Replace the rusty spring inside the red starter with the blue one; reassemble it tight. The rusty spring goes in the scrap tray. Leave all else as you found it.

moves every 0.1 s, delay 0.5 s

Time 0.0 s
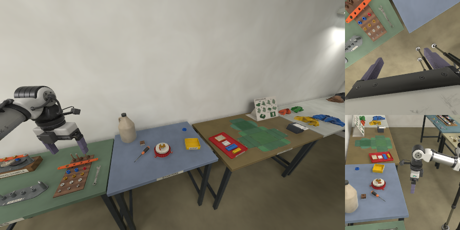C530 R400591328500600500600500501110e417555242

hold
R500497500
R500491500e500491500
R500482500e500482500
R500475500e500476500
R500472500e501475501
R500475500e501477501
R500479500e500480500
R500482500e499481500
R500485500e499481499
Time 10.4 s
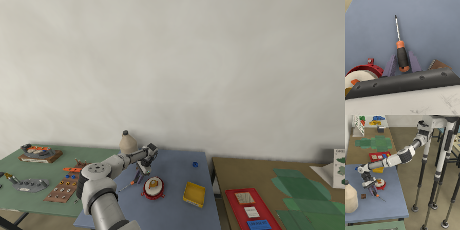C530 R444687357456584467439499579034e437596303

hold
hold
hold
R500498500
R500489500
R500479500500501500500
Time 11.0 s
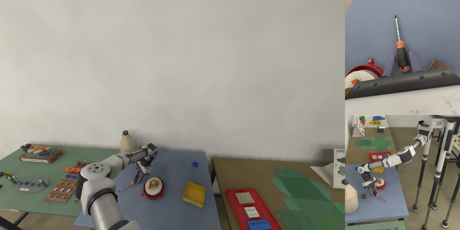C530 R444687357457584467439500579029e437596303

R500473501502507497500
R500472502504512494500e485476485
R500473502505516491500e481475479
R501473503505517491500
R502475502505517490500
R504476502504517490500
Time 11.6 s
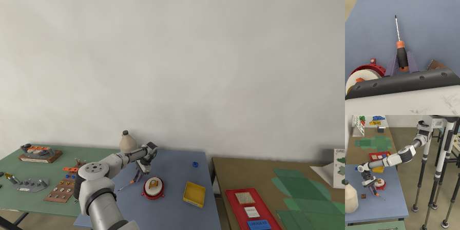C530 R444683357457584467440500580025e436594302

R506479501503517490500
R507481500502517490500e489488480
R508483499502517489500e490491481
R509484498501517489500e491494482
R510485498501517489500e492496483
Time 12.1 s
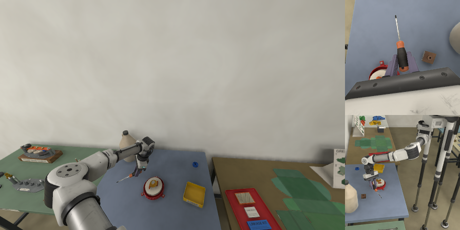C530 R445671358462591483460500592025e428583292

R510485498500517490500e493499485
R510485497500517490500e494501487
R510486496499517489500e495502489
R510486496498517489500
R510486496497517489500
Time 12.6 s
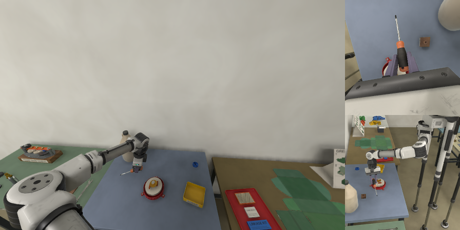C530 R448660358478598498492500600025e422578281

R510486496496517490500
R510487496496517490500
R510487496496517491500
R510487495495517491500
R509487495494517491500
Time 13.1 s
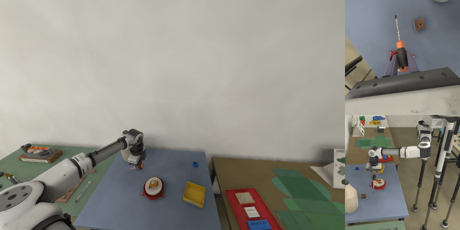C530 R454652357496600501522499598025e419578274

R509488494494517491500e503500507
R509488494494517491500
R509488494493517492500
R509488494492518493500
R508489494492518493500
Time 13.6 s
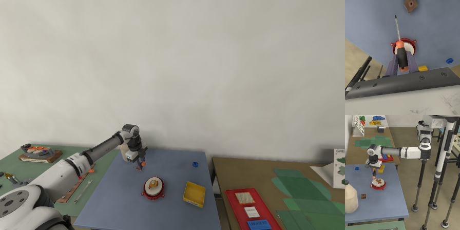C530 R459645354513599493550500586025e418581274

R507489494492517494500
R507490493491517494500e510490517
R508490493490517495500e513478519
R507490494490517495500e515473519
R506490494490517496500e517474520
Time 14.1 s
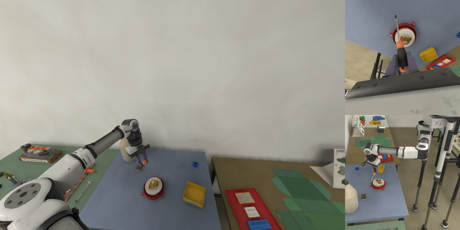C530 R463639351522594476574500567025e421581280

R506490494490517496500e519474520
R506492494490517497500e520478520
R505494494490517498500e521483521
R503496495490517499500e521487520
R502498496489517499500e522490520
